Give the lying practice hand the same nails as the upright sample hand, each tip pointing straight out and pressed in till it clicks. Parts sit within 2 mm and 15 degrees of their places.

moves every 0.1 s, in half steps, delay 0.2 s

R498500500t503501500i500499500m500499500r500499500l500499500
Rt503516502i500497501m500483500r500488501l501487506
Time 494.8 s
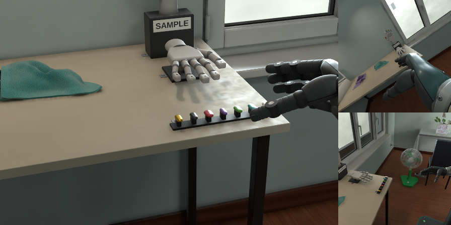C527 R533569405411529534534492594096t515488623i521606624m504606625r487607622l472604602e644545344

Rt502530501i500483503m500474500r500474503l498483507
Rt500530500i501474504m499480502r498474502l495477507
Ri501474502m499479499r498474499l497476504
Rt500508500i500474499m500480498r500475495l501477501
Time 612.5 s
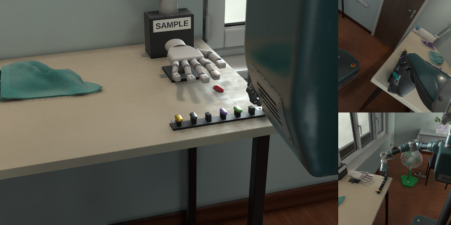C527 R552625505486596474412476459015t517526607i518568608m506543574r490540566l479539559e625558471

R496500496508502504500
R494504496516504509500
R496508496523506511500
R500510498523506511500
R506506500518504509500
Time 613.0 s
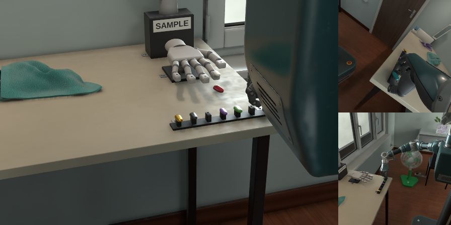C527 R551625505481597482412475459015t518526607i518568608m506543574r490540566l479539559e628558470

R508502502512502505500
R508500502
R506500500
hold
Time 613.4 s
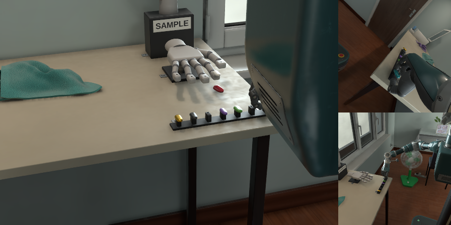C527 R552627506476597495412476459015t518526607i518568608m506543574r490540566l479539559e635559466

hold
R496496498
R492492496502502500500
R492476494508506504500e520482493
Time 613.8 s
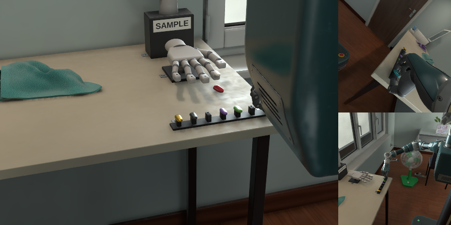C527 R553627506476597495412476459015t518526607i518568608m506543574r490540566l479539559e635559466

R494462494516512507500
R496464494522518503500
R498476494526520499500
R498482494526522495500
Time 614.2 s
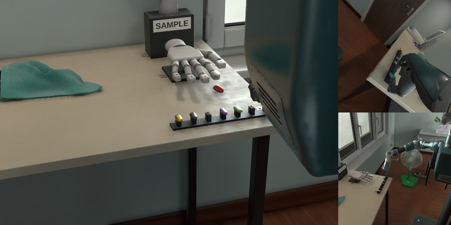C527 R551621506473596504410477462015t518526607i518568608m506543574r490540566l479539559e639556464

R496486492526522495500
R496486494528522495500
R498490494526520495500e512456497
R498492496522518495500
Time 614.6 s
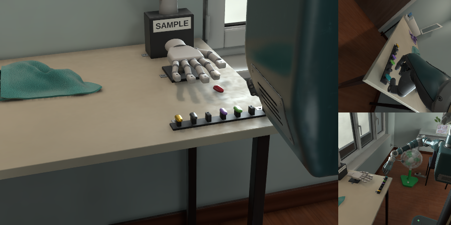C527 R551618506479594527404486474015t518526607i518568608m506543574r490540566l479539559e647550460

R498496496520516495500
R496498494518514497500
R496496496
R498498498504504500500
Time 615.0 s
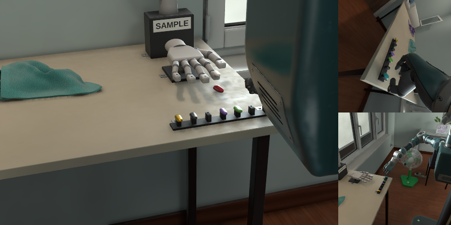C527 R551616506487589544401493485015t518526607i518568608m506543574r490540566l479539559e648540460

hold
hold
Rt502502505i503493502m499494503r500493501l502496501
Rt502509507i504489503m499499508
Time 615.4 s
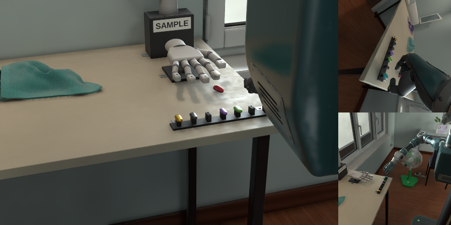C527 R551616506488588547401493487015t518526607i518568608m506543574r490540566l479539559e649541459

Rt502509507i503489503m500500509r500494500
Rt501506506i501489502m500501510r500498500l501499500
Rt500500505i500489501m500499508
Rt499497505i499489500m500499508
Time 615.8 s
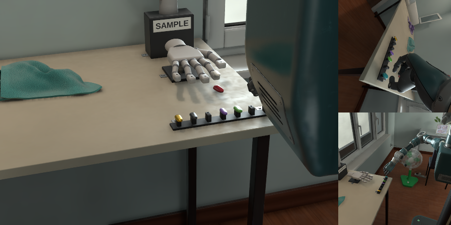C527 R551616506488588547401493487001t520533614i521557611m506541583r491533567l480535560e649541459

Rt499496504i499492501m500499508
R498500496t499496504i499497503m500500508
Rt499496503i500501504m500500508
Rt499496503i500504505m500501508
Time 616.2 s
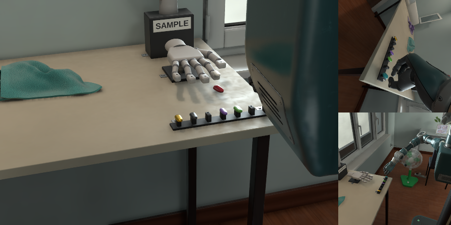C527 R551616506488588547401493487000t519531620i520545613m506540594r491533567l480534560e649541459

Rt499496502i500505505m499501508
Rt500497502i500505505m499502508
Rt500492501i500504504m500502507
Rt500499500i500506504m500503507
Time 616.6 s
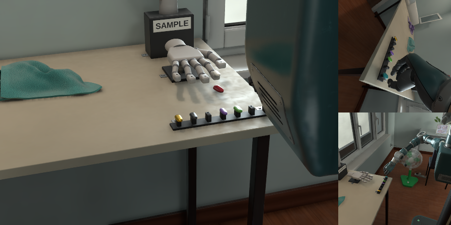C527 R551616506488588547401493487005t517526624i520550619m505541605r491533567l480534560e649541459

Rt500501500i501506504m500503507
Rm500503507
Rm500503505
hold
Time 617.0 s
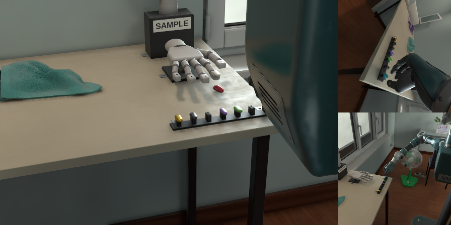C527 R551616506488588547401493487012t518523625i521557625m505544614r491533567l480534560e649541459

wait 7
R498500496
hold
hold
hold
R498510494500498500500
R498520492498498502500
R498524494
